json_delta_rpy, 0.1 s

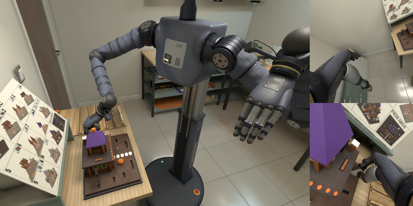R 479 -200 77, -1 0 -100, 90 -43 0, 2, tips 15 38 124, 24 54 126, 6 55 125, -10 43 56, -22 42 51. L 288 426 448, 0 0 -100, -100 0 0, 96, tips 15 12 123, 21 -106 124, 4 -106 125, -13 -107 122, -28 -104 102. Base. Camera 720 514 731, -58 -61 -54, -73 68 3

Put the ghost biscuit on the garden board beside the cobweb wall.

{"right": {"position": {"x": -0.3, "y": -0.2, "z": -2.2}, "grip": 0.00}}
